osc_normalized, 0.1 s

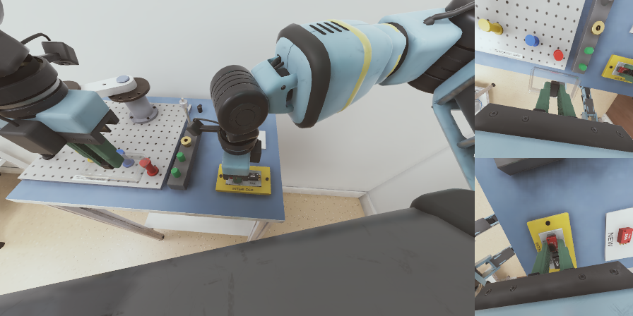R 387 -49 30, -1 0 -100, 96 -26 -1, 17. L 396 179 146, 0 0 -100, -26 -96 0, 15. Base. Head -11 56. Camera 204 -13 376, 55 -10 -83, -19 -98 0

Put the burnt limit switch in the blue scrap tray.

[0.000, 0.000, 0.000, 0.000, 0.000, 0.000, 1.00, 0.000, 0.000, 0.000, 0.000, 0.000, 0.000, 1.00, 0.000, 0.000, 0.000, 0.000, 0.000]
